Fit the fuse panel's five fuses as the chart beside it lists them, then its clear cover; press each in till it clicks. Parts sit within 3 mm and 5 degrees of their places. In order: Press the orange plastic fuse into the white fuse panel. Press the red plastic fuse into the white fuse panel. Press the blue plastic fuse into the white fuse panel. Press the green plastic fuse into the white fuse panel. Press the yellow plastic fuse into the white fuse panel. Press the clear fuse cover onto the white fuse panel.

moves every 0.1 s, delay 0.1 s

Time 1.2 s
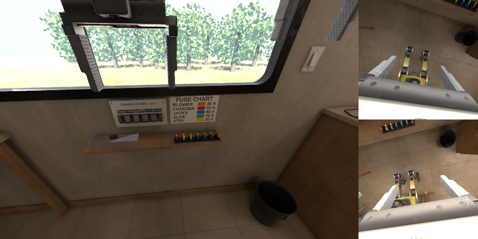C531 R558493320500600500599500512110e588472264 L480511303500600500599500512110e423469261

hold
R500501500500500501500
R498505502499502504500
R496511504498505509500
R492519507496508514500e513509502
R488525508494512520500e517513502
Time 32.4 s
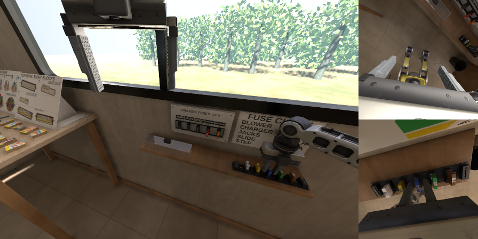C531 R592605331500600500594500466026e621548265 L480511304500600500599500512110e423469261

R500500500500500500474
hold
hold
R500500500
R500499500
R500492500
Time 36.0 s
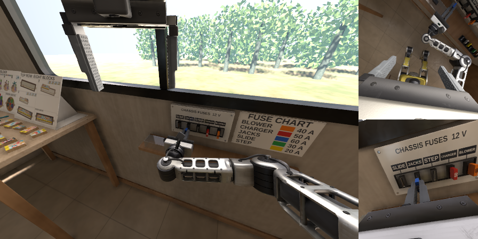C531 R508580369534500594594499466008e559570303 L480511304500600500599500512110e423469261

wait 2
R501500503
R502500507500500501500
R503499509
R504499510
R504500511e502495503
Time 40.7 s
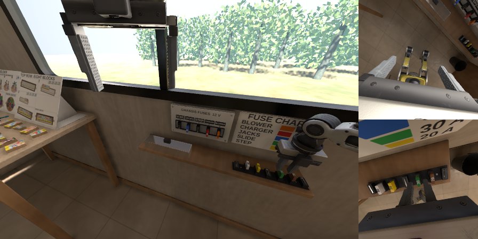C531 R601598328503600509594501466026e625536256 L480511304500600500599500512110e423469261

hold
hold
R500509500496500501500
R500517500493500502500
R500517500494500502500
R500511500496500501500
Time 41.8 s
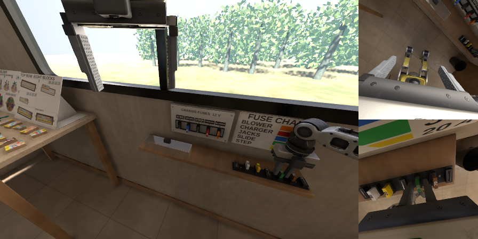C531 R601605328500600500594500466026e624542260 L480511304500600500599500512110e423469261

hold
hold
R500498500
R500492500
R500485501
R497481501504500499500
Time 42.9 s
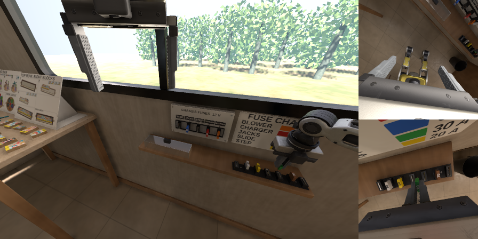C531 R594593329507598518594499466008e625537257 L480511304500600500599500512110e423469261

R453487514518500494500
R449490516518500494500e484529534
R448491517517500495500
R448492517516500495500
R448494517515500495500
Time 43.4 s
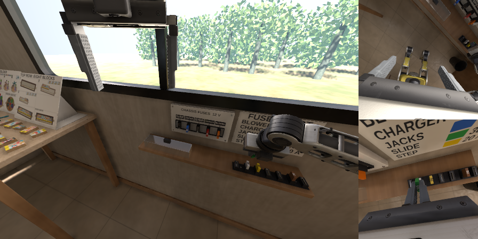C531 R569585338518585549594500466008e618549271 L480511304500600500599500512110e423469261

R448495517515500495500
R448496517515500495500
R448496518515500495500
R448497519515500494500e450511530
R448497519515499494500e449506526
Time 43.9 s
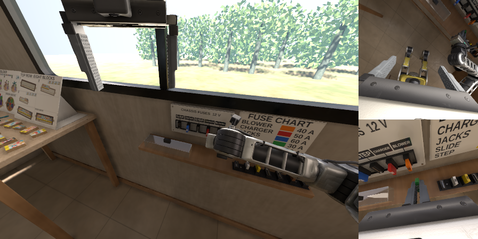C531 R540583347526566571594500465008e594564293 L480510304500600500599500512110e423469261

R448497520516499495500e450506520
R449499521517499495500e450505516
R452499523518499494500e452502512
R455498524518499494500e454500508
R462498523518500494500e459499505
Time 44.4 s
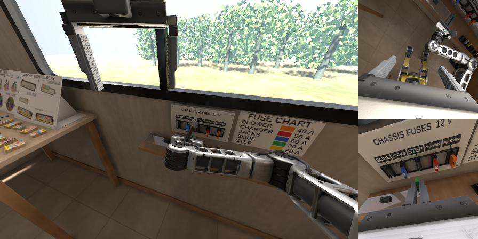C531 R512582359532537587594500466008e566567304 L480511304500600500599500512110e423469261

R470499522517500494500
R480499519515499494500
R489498516513499495500
R497499513509499497500
R500500510505500498500
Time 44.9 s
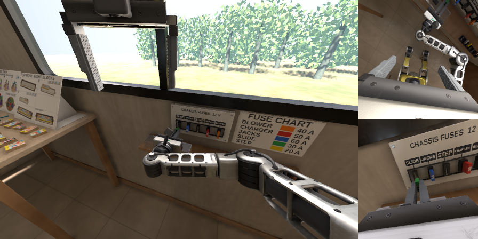C531 R497580370534505594594500466008e548566305 L480511304500600500599500512110e423469261

R501501506502500499500
hold
hold
hold
hold
R502500503
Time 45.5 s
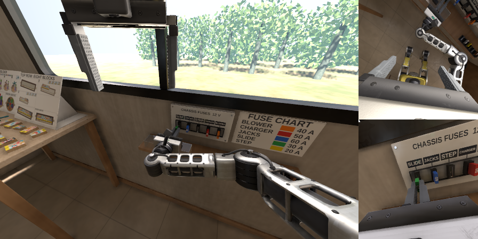C531 R497580373534500594594500466008e547566305 L480511304500600500599500512110e423469261

R503500507
R503500510
R503500510
R504500510
R505500513
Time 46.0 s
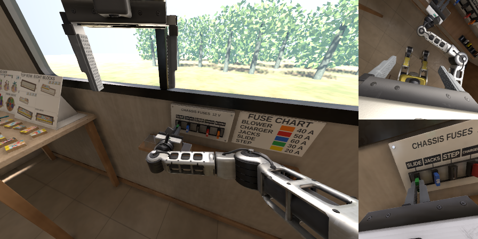C530 R498580376534501594594500466008e547566306 L480511304500600500599500512110e423469261

R505500513
R505500514
hold
R504500510
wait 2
R502500505500500500500
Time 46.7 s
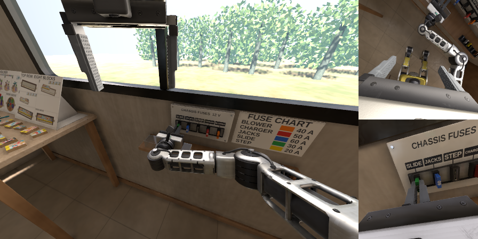C530 R499580378534501594594500466008e547566306 L480510304500600500599500512110e423469261

R501500501500500500518e500497502
R500501500
hold
hold
R499500498499500500500
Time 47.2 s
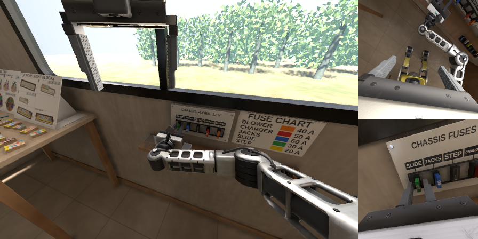C531 R499581378535501594594500465026e547565306 L480511304500600500599500512110e423469261

R497500492496500501500
R495500485493500503500
R498501483490500504500
R502503484488500504500
R511505484486500505500
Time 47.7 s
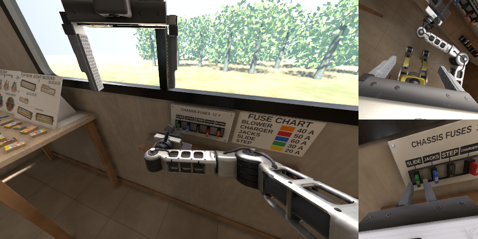C531 R498581373534511593594500466026e549566306 L480511304500600500599500512110e423469261

R519505481484500506500
R528505480483501506500e531500499
R535506479483501506500e537500496
R542506479483500506500e543501492
R546506479484500505500e547501488
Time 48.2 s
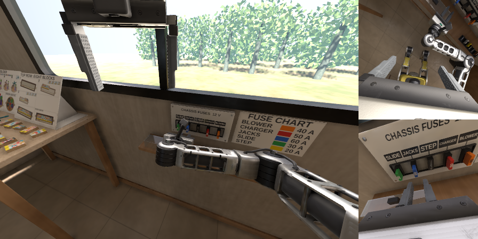C531 R509583362531542585594500466026e563567304 L480511304500600500599500512110e423469261

R548506480484501505500e547499485
R548506481485501505500e547497482
R549507482485500505500e547494478
R549507483485500505500e547491475
R549506484486501505500e545487472
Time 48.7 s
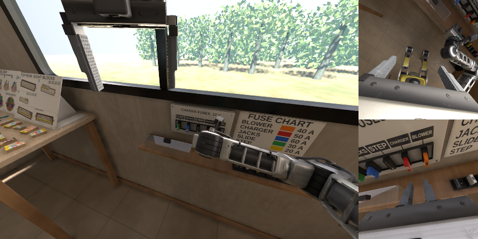C531 R535587351525568569594500466026e589566295 L480511304500600500599500512110e423469261

R549507484486501505500e543484469
R549508484485500505500e541479467
R548508484484500505500
R546508485483500505500
R544510487483500506500
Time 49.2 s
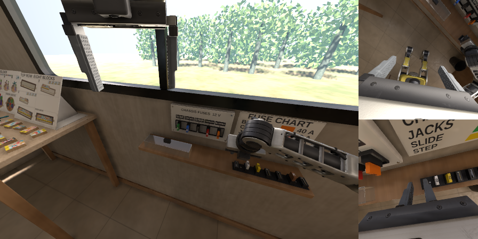C531 R562590341517586548594500466026e612556277 L480511304500600500599500512110e423469261

R538510489483501506500
R531510490483501506500
R521510493485500505500
R512509495488500504500
R505506497491500503500
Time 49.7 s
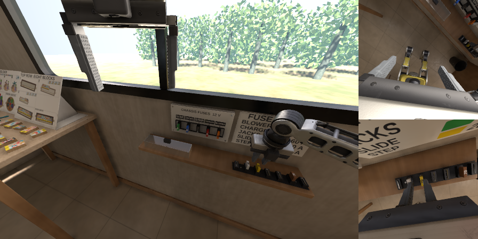C531 R581596335507598519594500465026e620548268 L480511304500600500599500512110e423469261

R502504499494500502500
R501502500497500501500
R500501500499500500500
hold
R500500500
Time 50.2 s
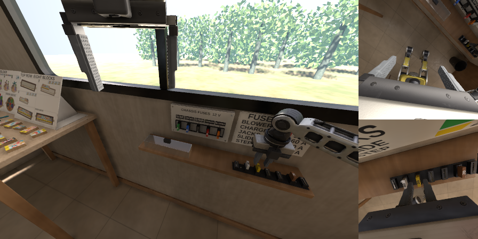C531 R582598335503600509594500466026e619549269 L480511304500600500599500512110e423469261

hold
hold
R500509500497500501500
R500517500494500502500
R500518499493500502500
R500513499495500502500
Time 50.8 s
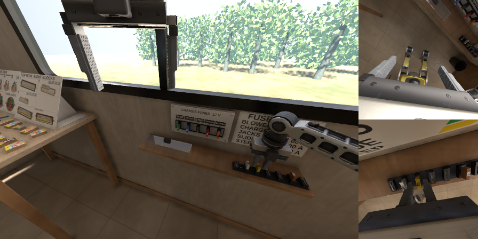C531 R582602335501600503594500466026e618551270 L480511304500600500599500512110e423469261

R499507500
hold
hold
R500499500500500500474
hold
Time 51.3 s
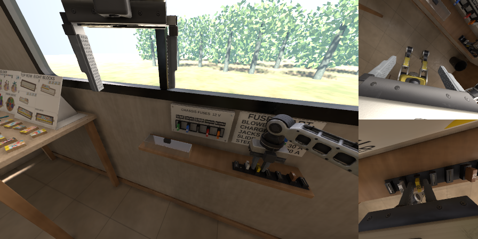C531 R582605334500600500594500466025e617552272 L480511304500600500599500512110e423469261

hold
R500500500
R500499500
R501492500
R500485500501500499500
R498483500504500498500
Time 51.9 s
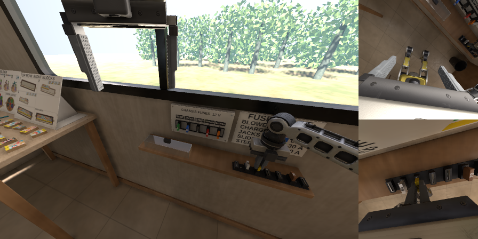C531 R582602334500600500594500466008e617552272 L480511304500600500599500512110e423469261

R496485500508500497500
R492485502512500496500
R487485503515500495500
R481486505516500494500
R478487506517500494500
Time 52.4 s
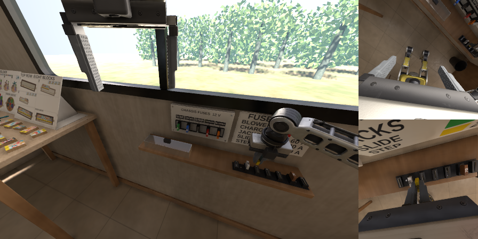C531 R577594335508598521594500466008e619549269 L480511304500600500599500512110e423469261

R474488507517500495500
R471489508517500495500
R468491509517500494500
R466492510517499494500
R465492511517500494500e475517525
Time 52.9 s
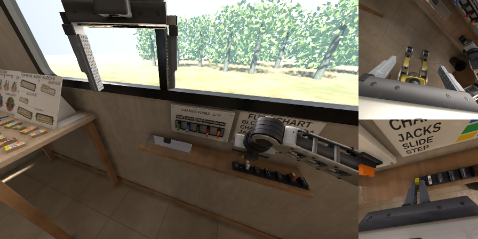C531 R562588340518584550594500466008e614555276 L480511304500600500599500512110e423469261

R464492512517500494500
R463493513517500494500
R464495513517500494500
R465495513517500494500
R466495514517500494500
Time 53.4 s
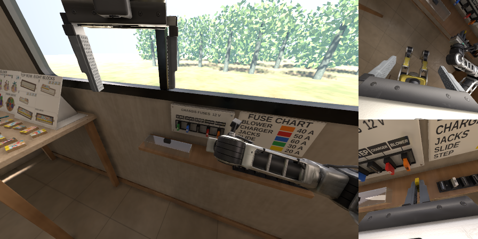C531 R542585347527562574594500466008e597565289 L480511304500600500599500512110e423469261

R468495515517500495500
R470496515517499495500e471505514
R473496515517499494500e474502512
R477496516517500494500e476502509
R481496516517500494500
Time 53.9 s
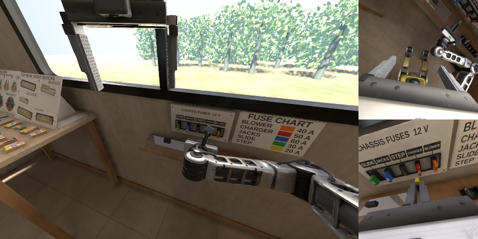C531 R525582355533532589594500466008e580569298 L480511304500600500599500512110e423469261

R485497516516499494500
R491497514514499495500
R495497512512500496500
R498498510508500497500
R501499508505500498500
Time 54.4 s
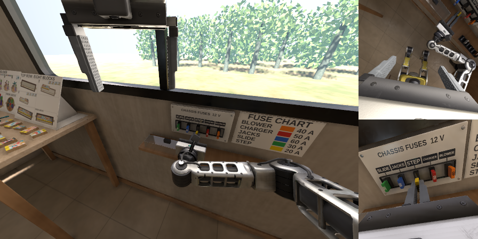C531 R520581363534503594594500466008e571570300 L480511304500600500599500512110e423469261

hold
R501500501
hold
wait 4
R500500503
R501500506
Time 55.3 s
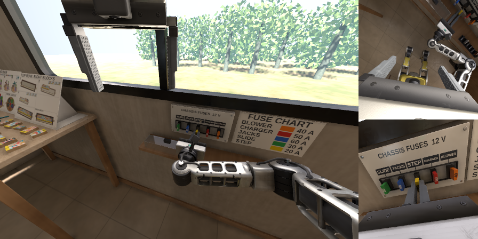C531 R520581365534500594594500466008e571570300 L480511304500600500599500512110e423469261

R502500508
R504500509
R504500510
R505500512
R505500512e502495503
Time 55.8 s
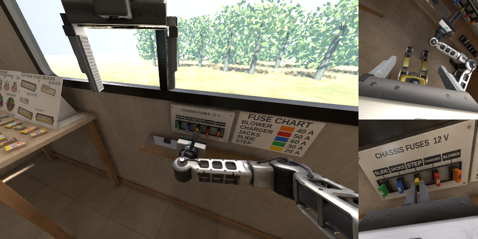C530 R521581369534501594594500466008e571570301 L480511304500600500599500512110e423469261

R505500513
hold
R503500509
hold
hold
R502500505
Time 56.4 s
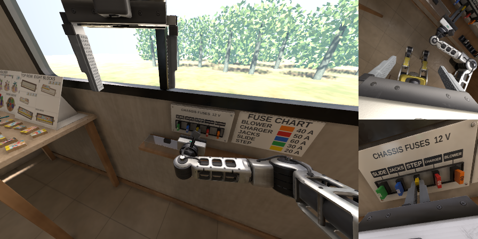C530 R522580370535500594594500465008e571569302 L480511304500600500599500512110e423469261

R500500501500500500518
R500500500
hold
hold
R500500498499500500500
R497500492496500501500
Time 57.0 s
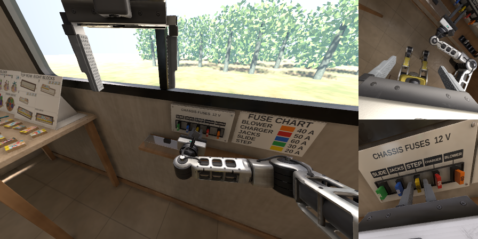C531 R522580370535500594594500465026e571569301 L480511304500600500599500512110e423469261

R494501485493500503500
R492502484490500504500
R492502486488500504500
R488502489485500505500e492498503
R484503492483500506532e487497505
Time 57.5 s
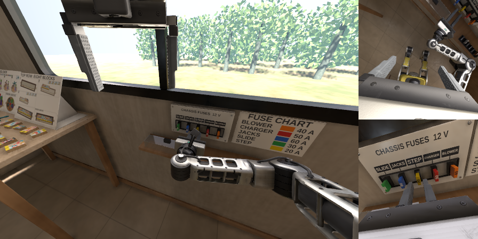C531 R519581363534516593594499465026e571570301 L480511304500600500599500512110e423469261

R481502496483500506500
R478502498483500506500
R476501502483500506500
R475501504483500506500
R474502506483500506500
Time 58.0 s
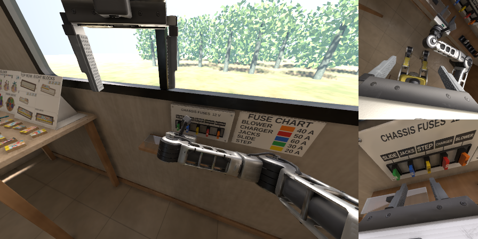C531 R508582362530549582594499466058e560569304 L480511304500600500599500512110e423469261

R474502508483500507500
R475502509483500507500
R476503510483500506500e473485505
R477504510483499506500e473484504
R479505509483499506500e474483503
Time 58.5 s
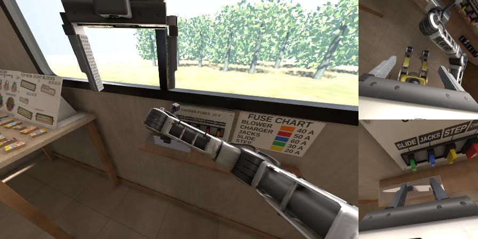C531 R494584366523576561594500465058e544563306 L480511304500600500599500512110e423469261

R482507508483500506500
R485508507484500506500
R490509505486500506500
R494508503488500505500
R497506502491500504500
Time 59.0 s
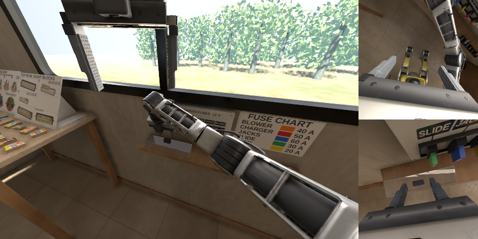C531 R485588370513593534594500465058e531554307 L480511304500600500599500512110e423469261

R499504500494500502500
R500502500
R500501500
hold
hold
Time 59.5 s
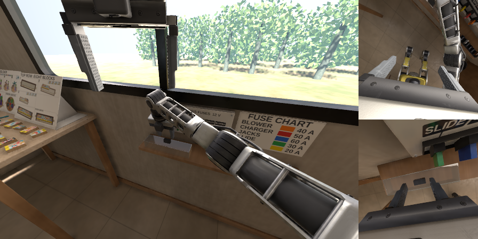C531 R484590370509596525594500465058e528551307 L480511304500600500599500512110e423469261

hold
R501506500498500501500
R501512500496500502500
R501516500495500502500
R500517500495500502500
R501514500496499501500
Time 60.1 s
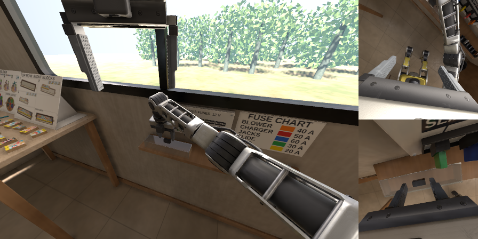C531 R484594370507598520594500465058e528552307 L480511304500600500599500512110e423469261

R501509500498499501500
R500504500499500501500
hold
hold
R500499500500500500460
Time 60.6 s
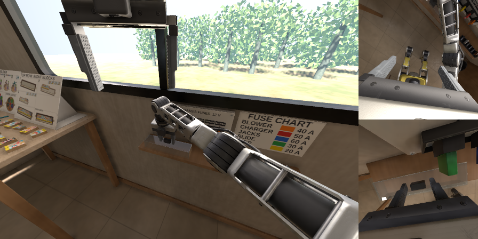C531 R484599370506599516594500466058e527552306 L480511304500600500599500512110e423469261

R500499500500500500460
R500500500500500500460
R500500500500500500490
R500500500500500500490
R500500500500500500490
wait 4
R500494500
R500489499501500500500
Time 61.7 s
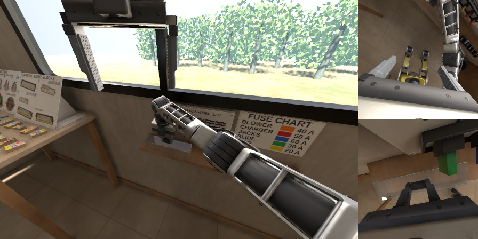C531 R484598370506599516594500466035e527552306 L480511304500600500599500512110e423469261

R499488496504500498500
R500490491508500497500
R503491489513500495500
R506492488516501494500
R508491487517501494500
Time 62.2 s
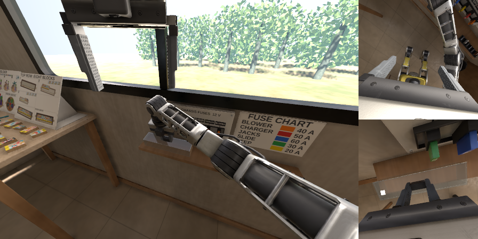C531 R485592367511594531594500466035e532558306 L480511304500600500599500512110e423469261

R511491487517500494500
R514492487517500493500e522512499
R515492488517500493500
R516492489517500494500
R518492489517500494500
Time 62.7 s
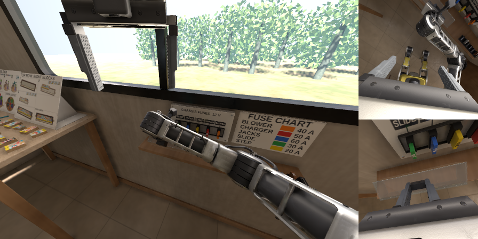C531 R492588360522577560594500466035e544566305 L480511304500600500599500512110e423469261

R519492489517501493500
R519493489517501493500
R519493491517500494500
R520493492518500494500
R519494493518501493500
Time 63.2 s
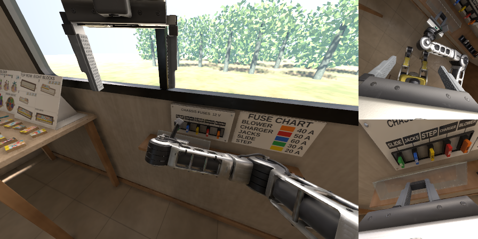C531 R502584354530550581594500466035e555570303 L480511304500600500599500512110e423469261

R518494494517501493500
R516494495517500494500
R515494496517500494500
R513494498518501494500e510507493
R510494500518501494500e508514489
